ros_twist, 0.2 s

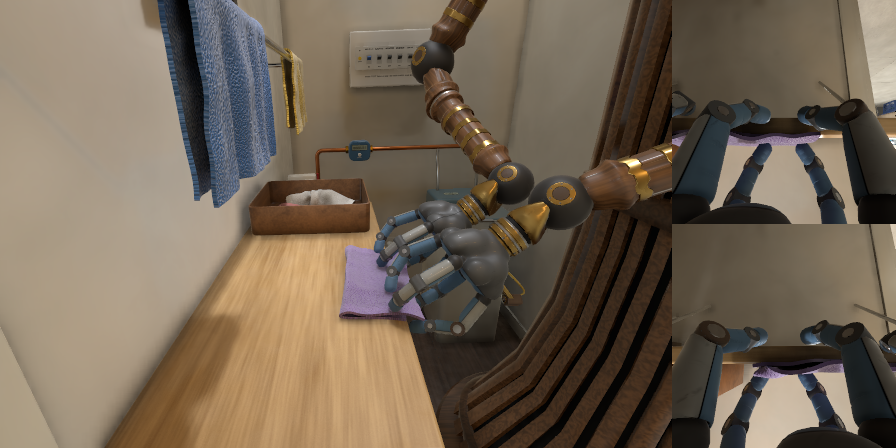R 437 -13 855, 80 0 -60, 42 71 57, 66, tips 0 -42 179, 43 0 179, 0 43 179, -43 1 179. L 434 145 862, 79 0 -62, -44 70 -56, 56, tips 0 38 178, 37 0 178, 0 -38 178, -38 0 178. Base. Camera 534 632 1202, 3 -93 -36, -100 -2 -3

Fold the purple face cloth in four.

right_twist: {linear: {x: 0.002, y: -0.002, z: -0.004}, angular: {x: 0.00, y: 0.00, z: 0.00}}
right_gripper: {position: 0.065}
right_thumb: {thumb_x: 0.000, thumb_y: 0.000, thumb_z: 0.000}
right_index: {index_x: 0.000, index_y: 0.000, index_z: 0.000}
right_middle: {middle_x: 0.000, middle_y: 0.000, middle_z: 0.000}
right_ring: {ring_x: 0.000, ring_y: 0.002, ring_z: 0.005}
left_twist: {linear: {x: -0.005, y: -0.001, z: 0.011}, angular: {x: -0.02, y: 0.07, z: -0.04}}
left_gripper: {position: 0.049}
left_thumb: {thumb_x: 0.000, thumb_y: -0.012, thumb_z: -0.001}
left_index: {index_x: -0.011, index_y: 0.000, index_z: 0.001}
left_middle: {middle_x: 0.000, middle_y: 0.011, middle_z: 0.001}
left_ring: {ring_x: 0.016, ring_y: 0.000, ring_z: 0.004}
cmd_vel: {linear: {x: 0.000, y: 0.000}, angular: {z: 0.00}}
